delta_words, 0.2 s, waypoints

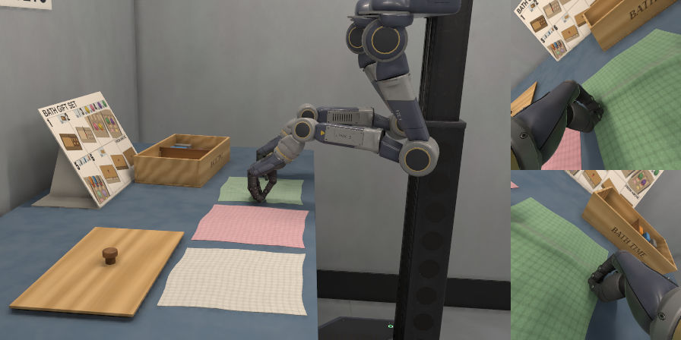R 47 461 1666, -4 100 -5, -99 -3 10, 0, tips 15 41 122, 21 47 124, 7 45 123, -12 47 122, -28 49 109. L 24 461 1455, -3 100 6, 99 4 -11, 0, tips 16 -41 122, 21 -47 125, 7 -44 123, -13 -47 121, -27 -49 109. Base. Camera 475, 0 26 97, 100 -2 0

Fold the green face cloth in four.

R near 1 tipaway 0 open 1t501496500i500511502m498515503r498521502l497519503 L left 1 down 1 away 1 tipaway 0t500503500i501488502m498485503r499480503l496481503 B500500500
